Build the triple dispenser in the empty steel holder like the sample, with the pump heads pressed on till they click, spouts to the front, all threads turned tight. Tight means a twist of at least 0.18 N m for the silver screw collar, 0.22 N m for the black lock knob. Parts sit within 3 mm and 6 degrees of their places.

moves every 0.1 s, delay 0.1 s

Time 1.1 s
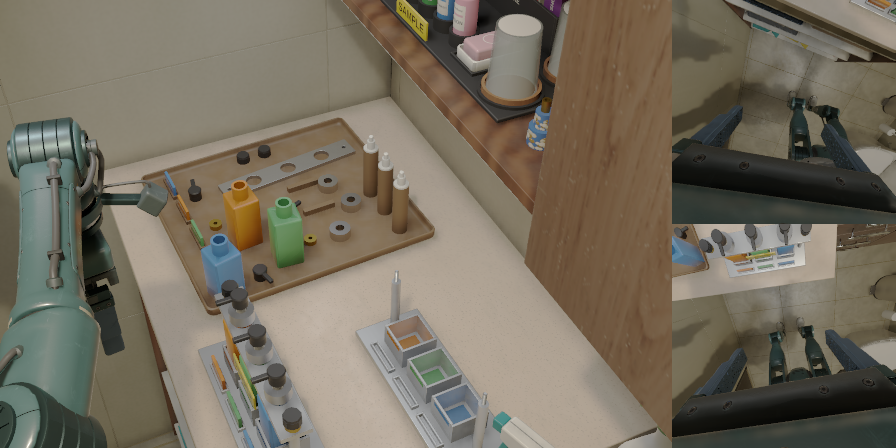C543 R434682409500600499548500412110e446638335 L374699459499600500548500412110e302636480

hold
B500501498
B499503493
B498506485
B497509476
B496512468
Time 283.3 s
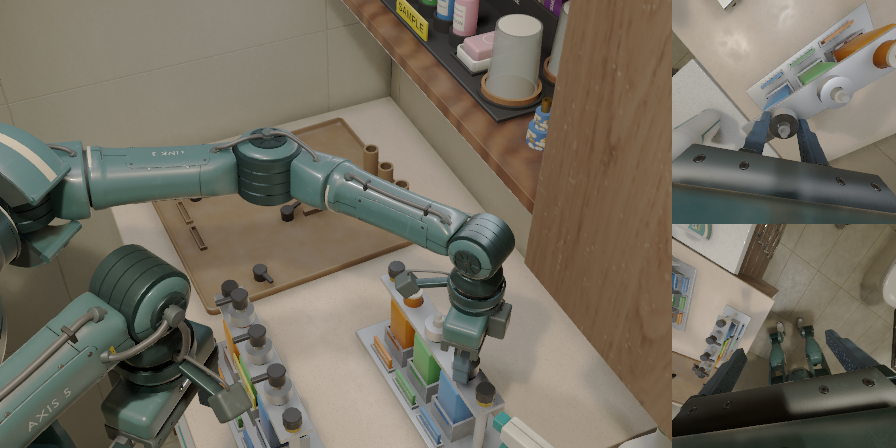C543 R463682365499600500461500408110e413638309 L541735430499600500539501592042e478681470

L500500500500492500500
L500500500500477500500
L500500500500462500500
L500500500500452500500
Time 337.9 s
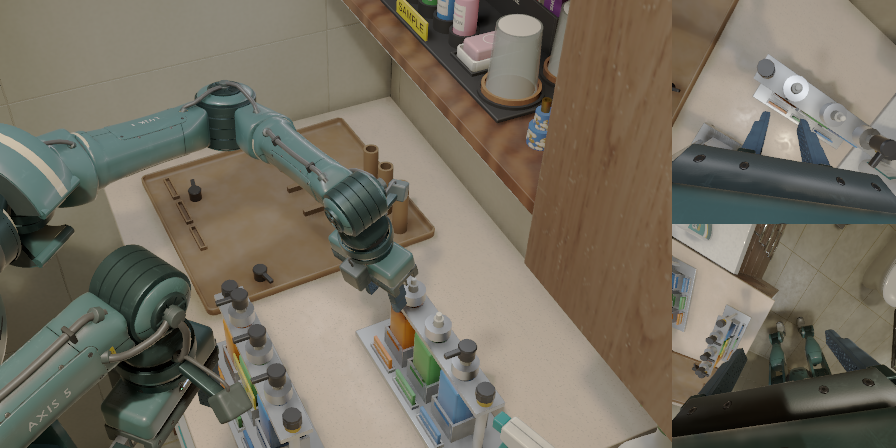C543 R463682365499600500461500408110e413638309 L514730458518596520574500433039e459685506

L462520537498478501500
L462521537498477502500
L461521538499477502500
L461521538499477501500
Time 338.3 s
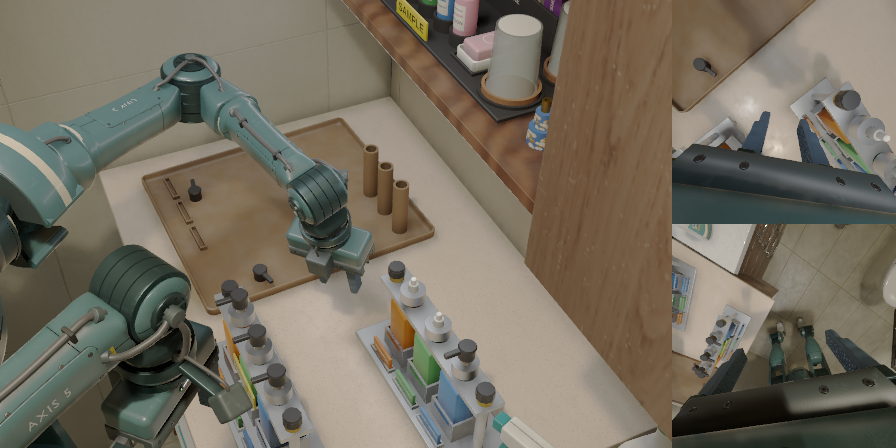C543 R463682365499600500461500408110e413638309 L498738473510597522592500460039e445681519

L462520537499478500500
L462520537498478500500
L462520536498478501500e466477512
L463520536499478501500e468481509
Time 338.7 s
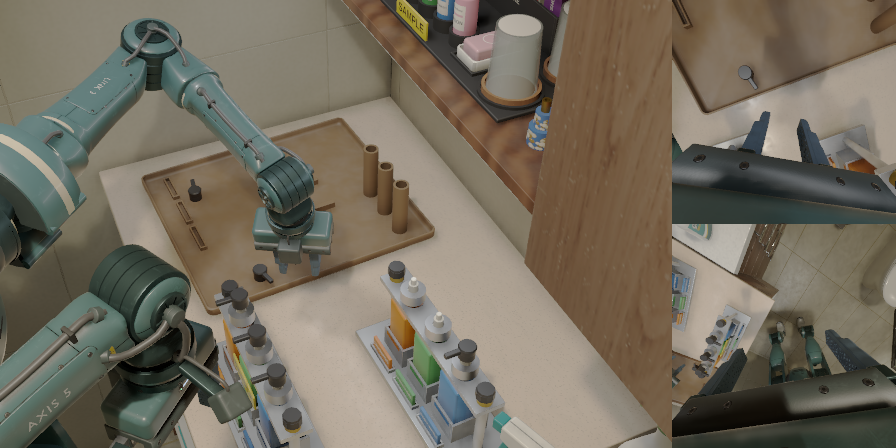C543 R463682365499600500461500408110e413638309 L482747489502597523600500492039e430671527

L467517531499480500500
L473514525499484500500
L483509516499490500500
L491505509500495500500
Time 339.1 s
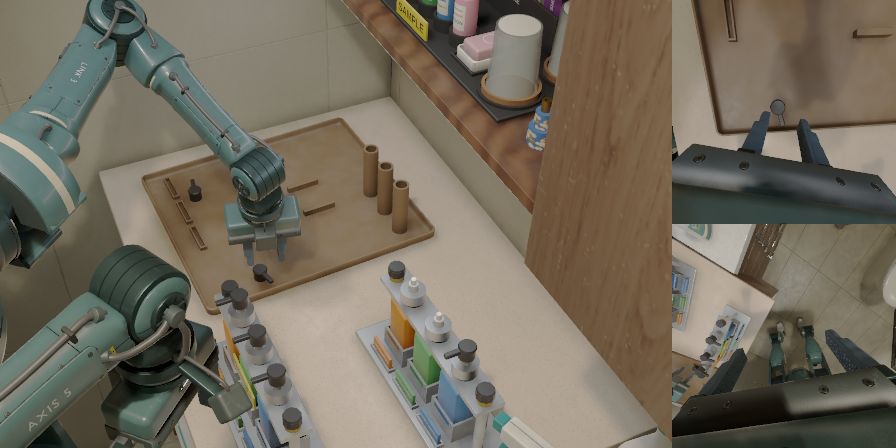C543 R463682365499600500461500408110e413638309 L468754502495598521598500520039e418664530

L497502504500498500500
hold
L500500500
hold
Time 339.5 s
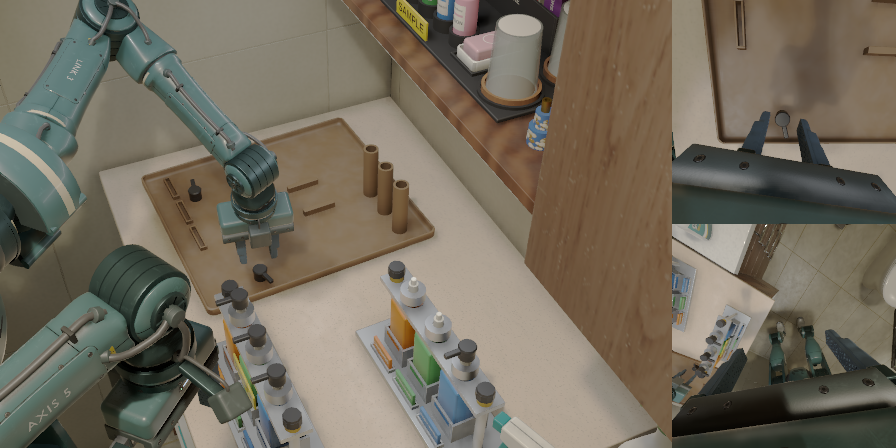C543 R463682365499600500461500408110e413638309 L466755504494598520597500525039e417662530

hold
L500509500
L500517499500500501500
L500521499
L501520500
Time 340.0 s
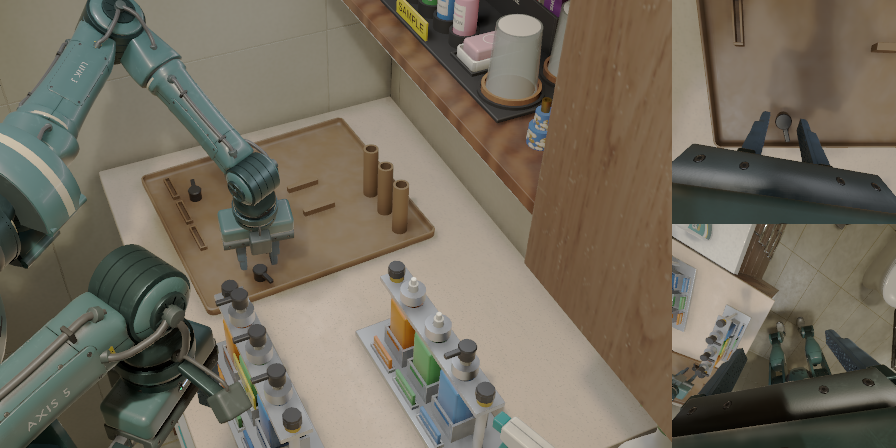C543 R463682365499600500461500408110e413638309 L466760504493598520597501525039e419664530

L500514500
L500507501
L500502500
hold
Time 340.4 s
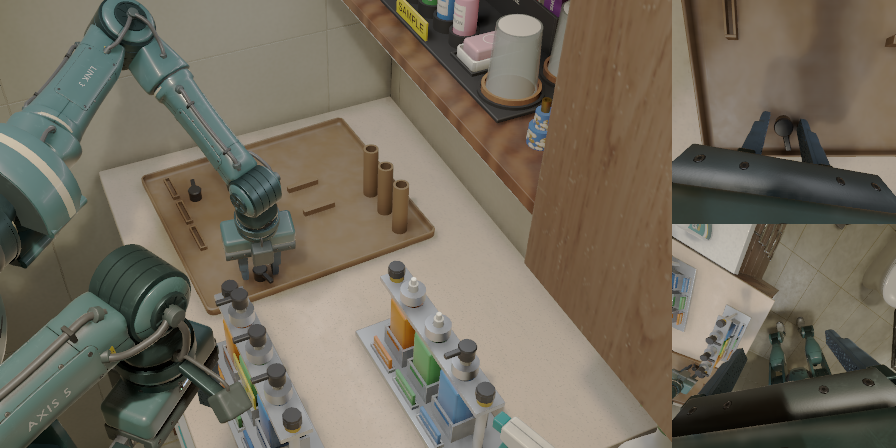C543 R463682365499600500461500408110e413638309 L466765504493598520597501525039e422666529

hold
L500500500500500500477
hold
hold
hold
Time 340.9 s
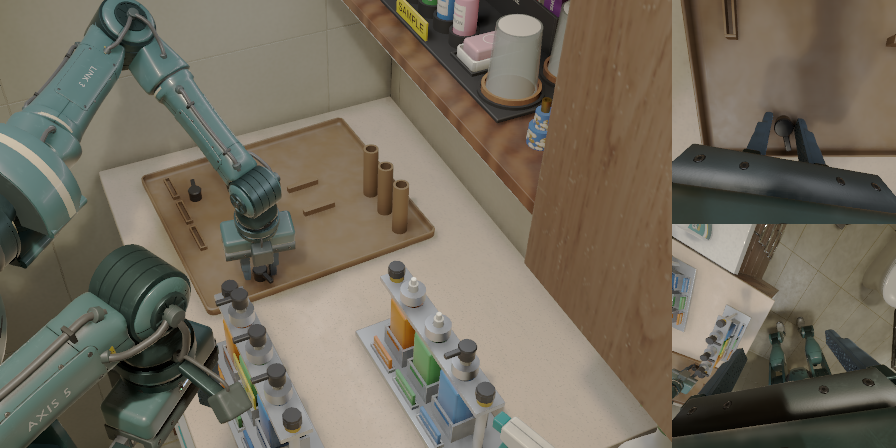C543 R463682365499600500461500408110e413638309 L466765504493598520597501525027e422666529

hold
hold
L500500500500500500491
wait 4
L501488499500501500500
L505476496500504500500
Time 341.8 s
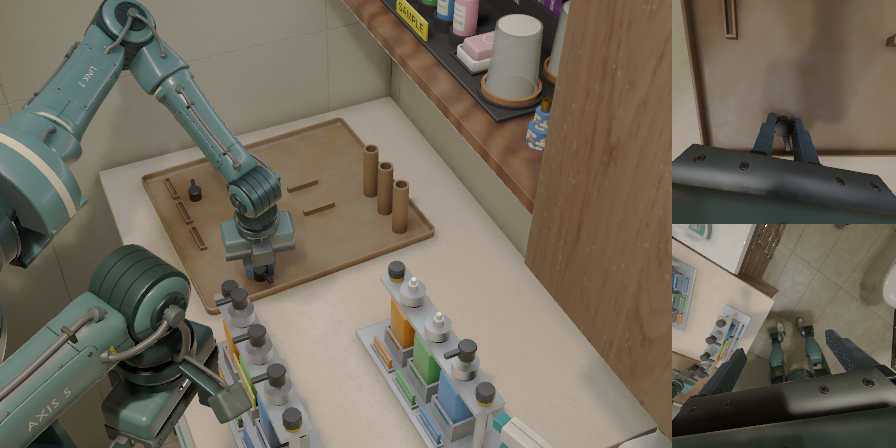C543 R463682365499600500461500408110e413638309 L466765504493598520597501525022e422666529

L516469487500513500500
L528470478500522500500
L536472471500528500500
L538474470500529500500
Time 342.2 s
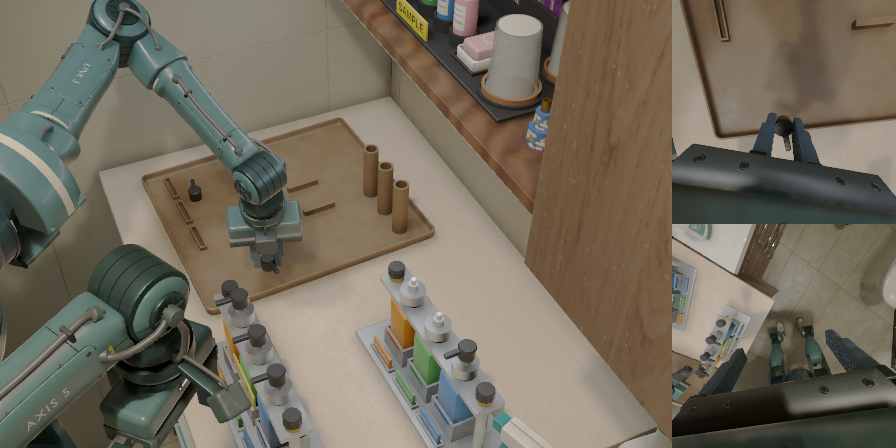C543 R463682365499600500461500408110e413638309 L472754499497598521600501508022e422665529

L539475469500530500500
L538475469500530500500
L539475468500530500500
L538476468500530500500
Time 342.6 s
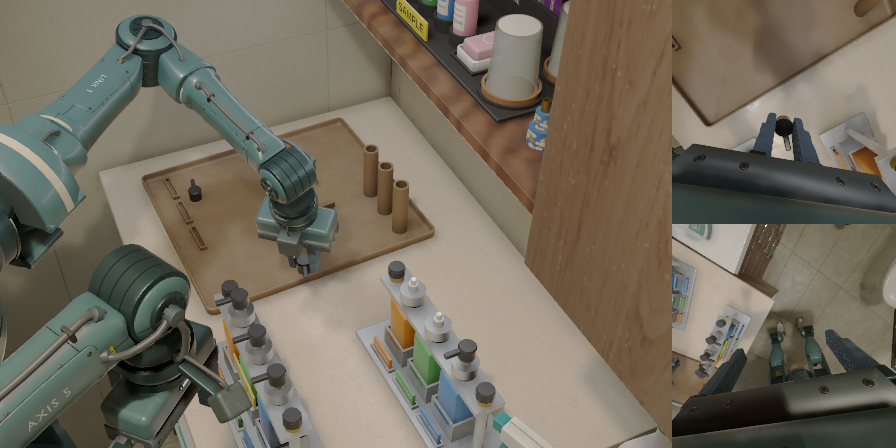C543 R463682365499600500461500408110e413638309 L488743486506598520594501465022e432673526

L538475468500531500500
L538475468500531500500
L538476468500530499500e531511478
L538477468500530499500e531506476
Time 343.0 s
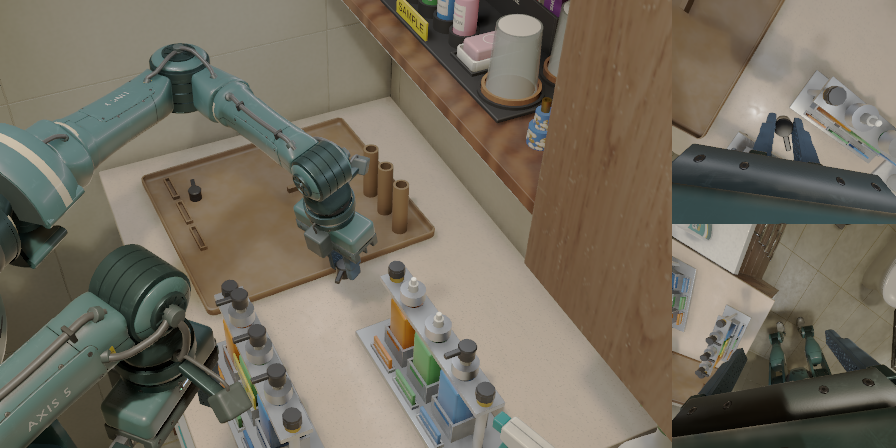C543 R463682365499600500461500408110e413638309 L504732473513598515570501429022e445680519

L539479467500530499500
L539483466500529500500
L540488465500528500500
L538493466500527499500
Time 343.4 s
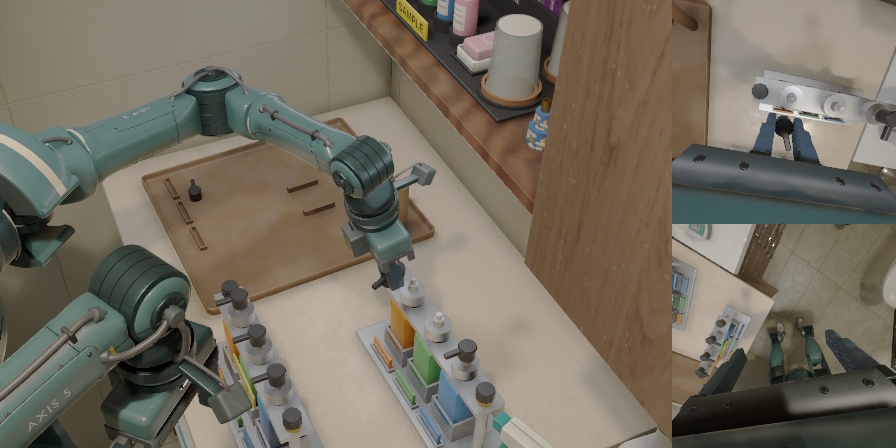C543 R463682364499600500461500408110e413638309 L520724459518598508535501406022e458683508

L531497472500522499500
L523499479500516499500
L513501489500509499500
L504504496
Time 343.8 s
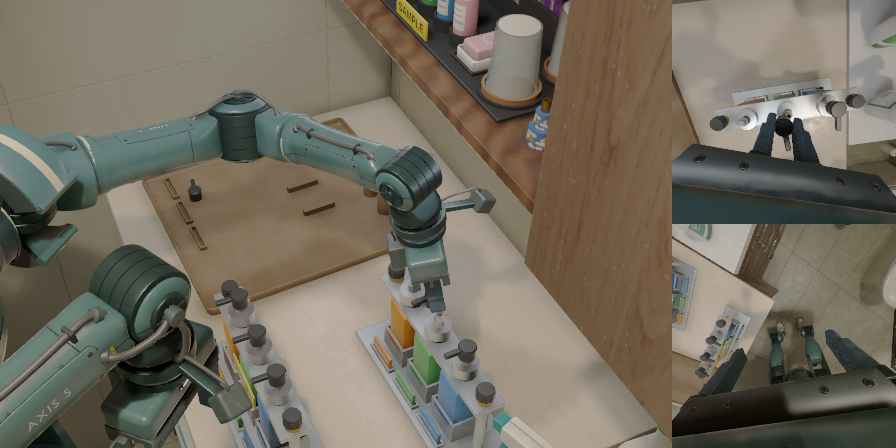C543 R463682364499600500461500408110e413638309 L533722447520598501503500400022e468684495

L500505500
L499505501
hold
hold
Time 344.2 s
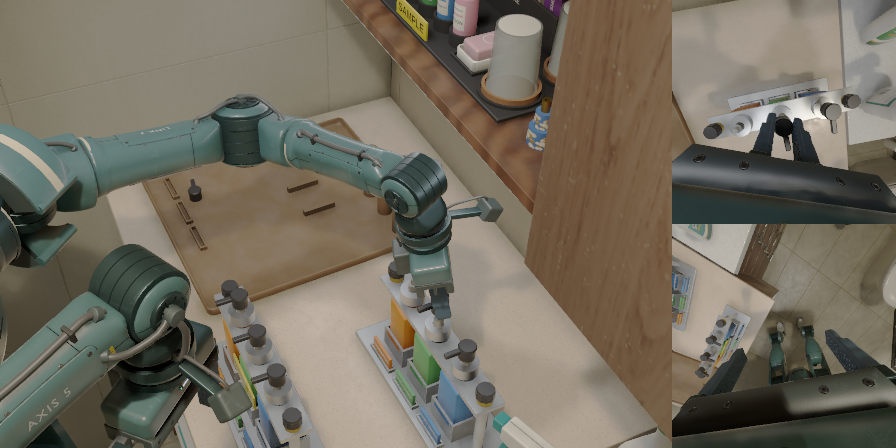C543 R463682365499600500461500408110e413638309 L534724446521598500500500400022e468685495

hold
L501501500
L501503500
L500505500
L500506500
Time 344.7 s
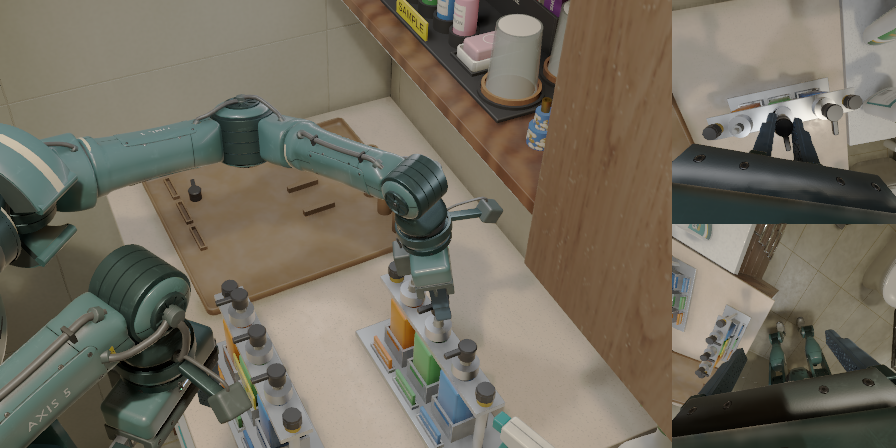C543 R463682365499600500461500408110e413638309 L534724446521598501500500400022e468685495

L500505500
L500505500
L500504500
L500503500
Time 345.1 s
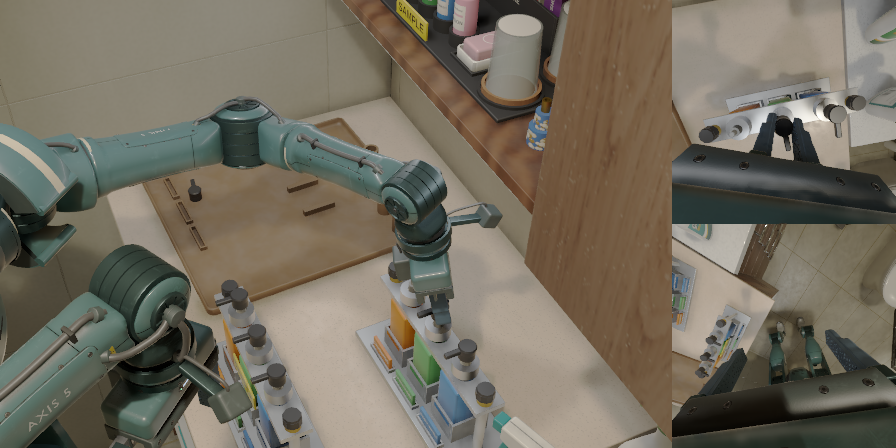C543 R463682365499600500461500408110e413638309 L535726446521598500500500400022e468686495

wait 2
L500500500
hold
L500501500
L500504500
L500509500
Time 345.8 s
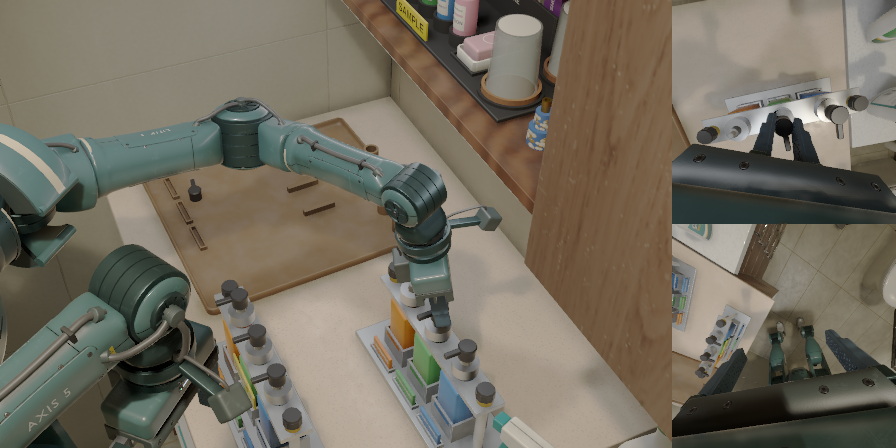C543 R463682365499600500461500408110e413638309 L535727446521598500500500400022e468686495

L500512500500500501500
L500516500
L500519500
L500521501
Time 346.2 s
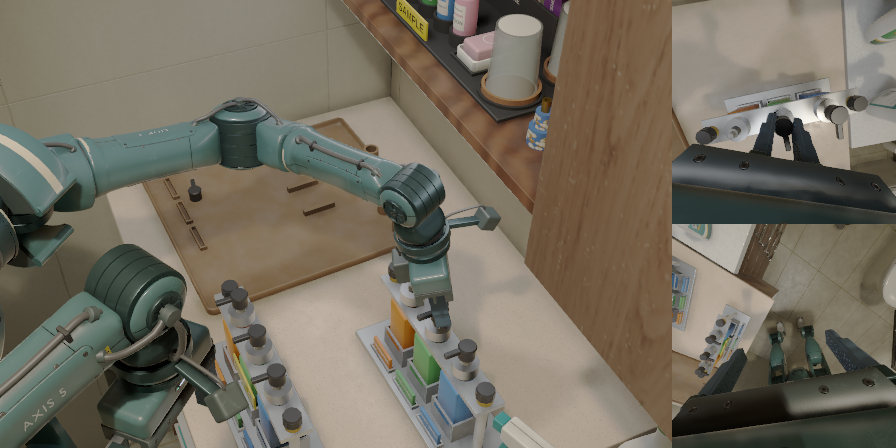C543 R462682364500600500461500408110e413638309 L535727446522598500501500400022e468686495

hold
L499521501
hold
hold
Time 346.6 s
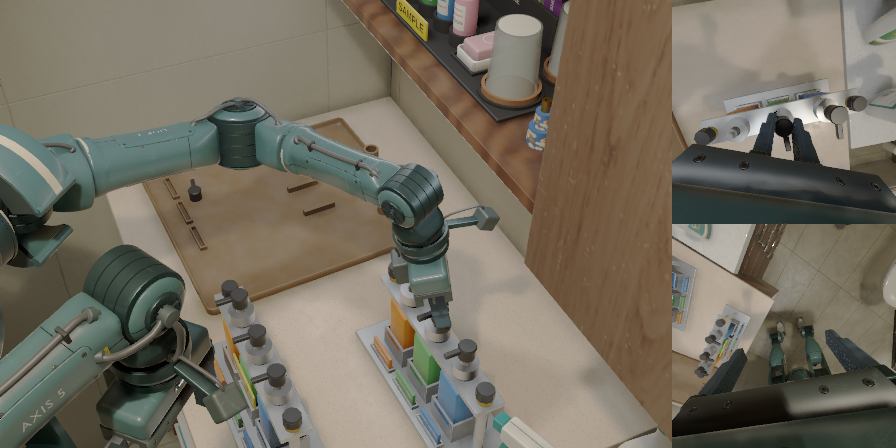C543 R462682364500600500461500408110e413638309 L535728446523597500501499400023e467687495

L500511501
L500503501
L500500500
L500498500
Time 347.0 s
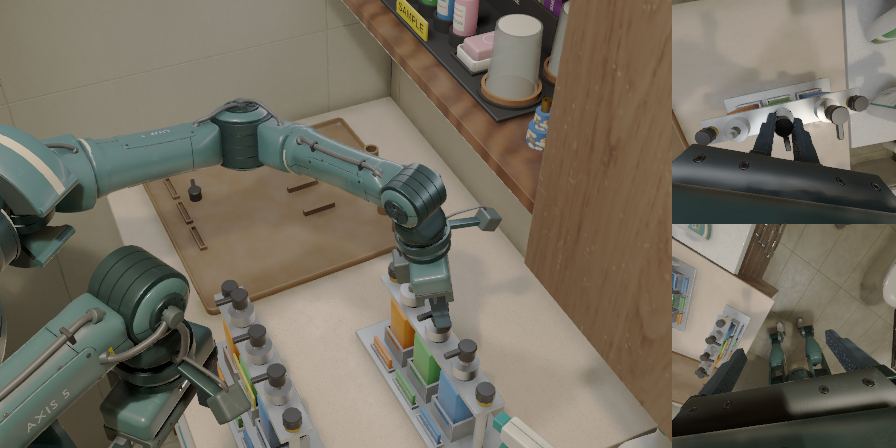C543 R463683364499600500461500408110e413638309 L535728446521598500500500400022e467687495

L499497500501500500500
hold
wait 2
L500497501501500500511
hold
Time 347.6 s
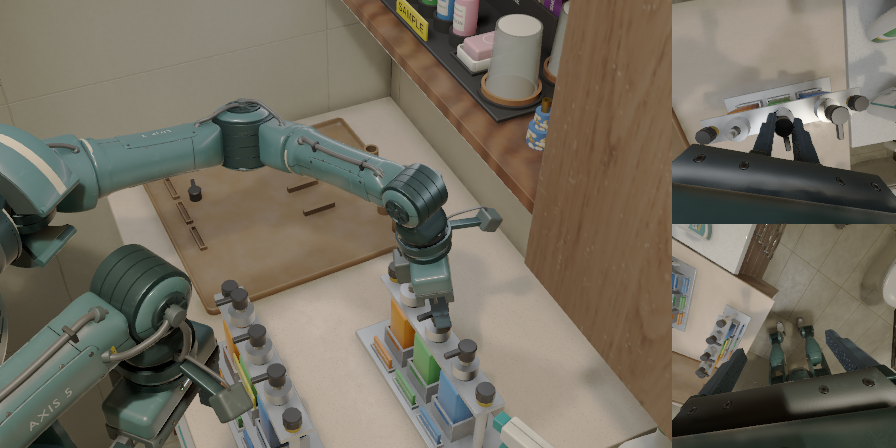C543 R463682365499600500461500408110e413638309 L535728446520598500500500400022e468687495

hold
hold
L499494500
L499480500
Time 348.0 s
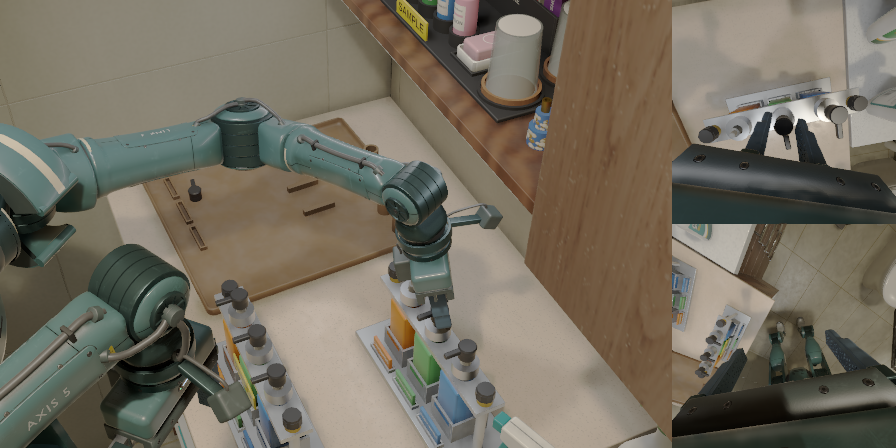C543 R463682365499600500461500408110e413638309 L535727446520598501500501400033e468686495

L491476508500502499500
L478485522500505499500e481492529
L467499535500509498500e467491545
L463509540499514498500
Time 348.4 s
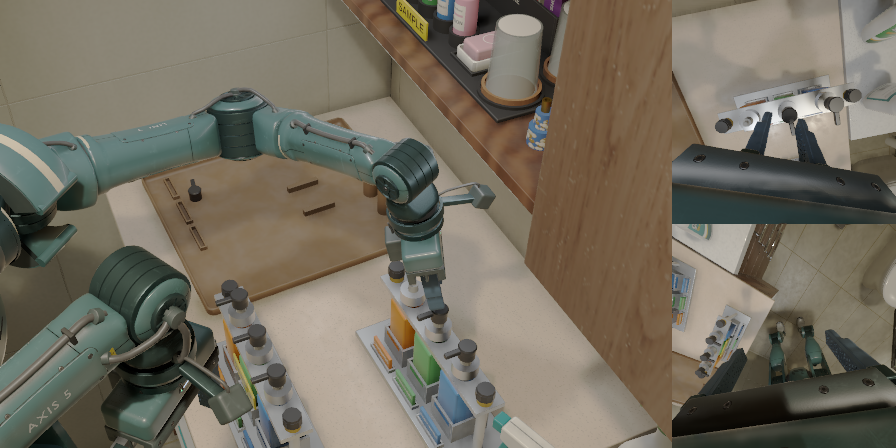C543 R463682364499600500461500408110e413638309 L530719450522598500497501400033e465684499

L461514541499517499500
L462515540500517499500
L462515540500517499500
L461515541499518499500
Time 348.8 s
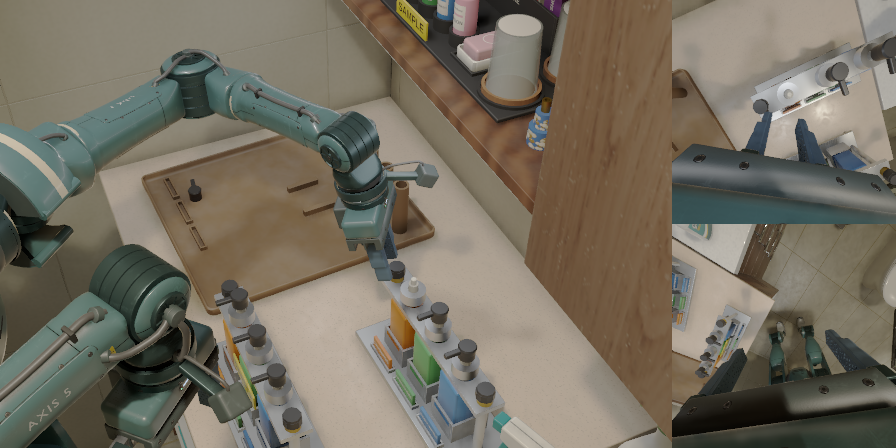C543 R463682365499600500461500408110e413638309 L515724467524597495476501403033e446679519

L461515542499518499500
L462515541499517499500
L463515540499517499500
L462515541499518499500e449480507
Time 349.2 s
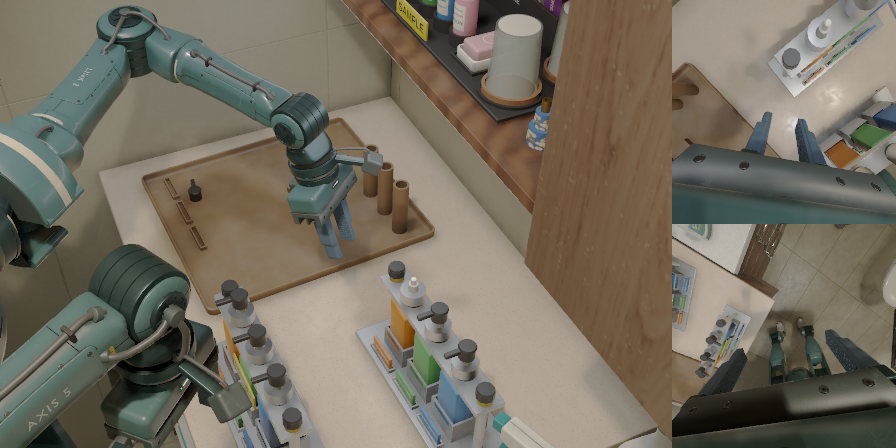C543 R463682365499600500461500408110e413638309 L499730484523596487452500412033e422667529

L462514541499518499500e454485503
L461515541499518499500e456490501
L461515541499518499500e460494499
L461515541499518499500e463499498
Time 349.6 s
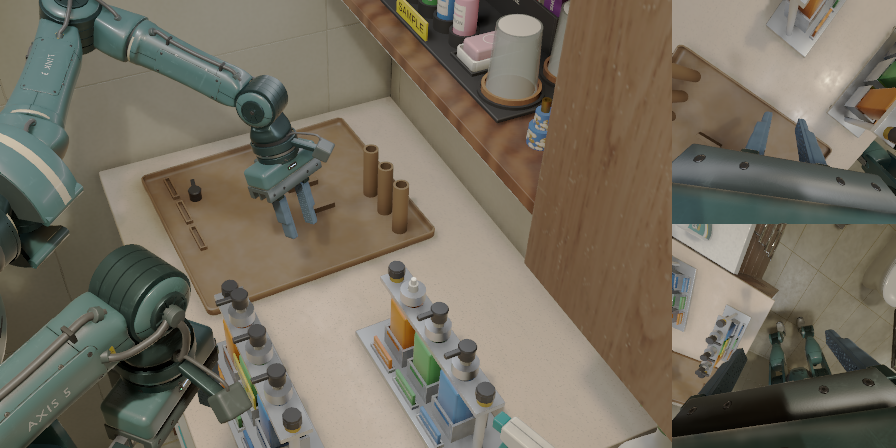C543 R463682365499600500461500408110e413638309 L483736500521596480432499427033e403660531

L460515542499518499500
L460515541499518499500
L461515541499518499500
L461515541499519500500
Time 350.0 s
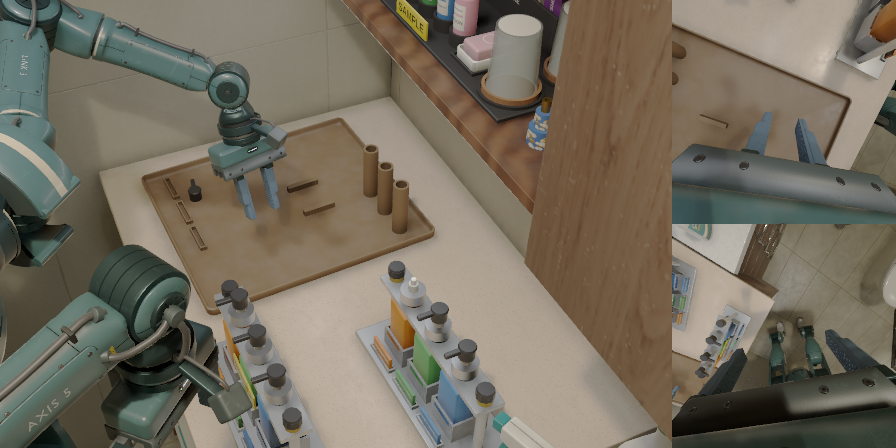C543 R463682365499600500461500408110e413638309 L467742517517595473416500446033e388661530

L461515540498518500500
L460515541498518500500
L461515541499518499500
L461515541499518499500
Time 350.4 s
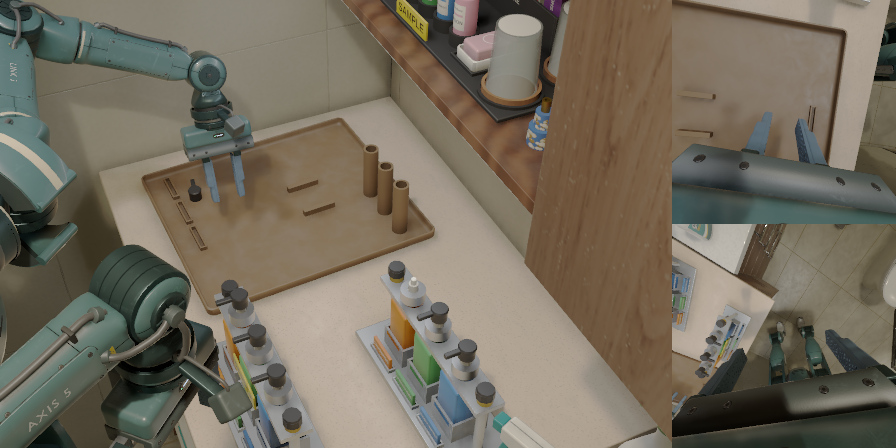C543 R463682365499600500461500408110e413638309 L450748534510593466405499469033e381665529

L466513535499516500500
L473510528499513500500
L482507520500509500500
L490504511500505500500
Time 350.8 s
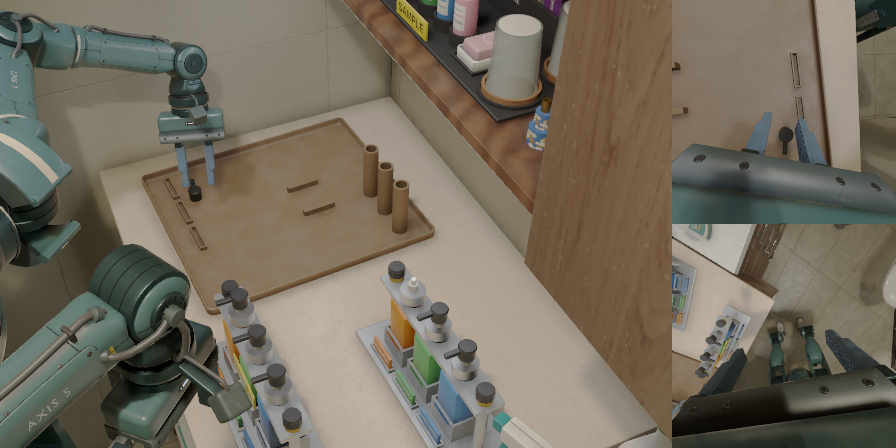C543 R463682365499600500461500408110e413638309 L436754549504593462400500490033e380671529

L496501504
hold
hold
L500509501
